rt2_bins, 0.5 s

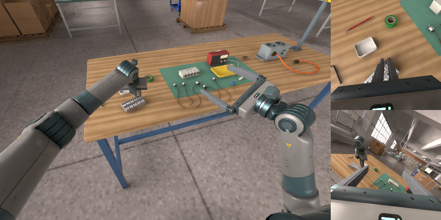R 555 -325 273, 93 36 -7, 36 -85 39, 128. L 837 -39 39, 48 -11 -87, -22 -97 0, 13. Camera 134 -22 602, 68 -17 -71, -24 -97 0

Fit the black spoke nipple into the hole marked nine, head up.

0 128 128 128 128 128 128 0 128 128 129 128 128 128 255
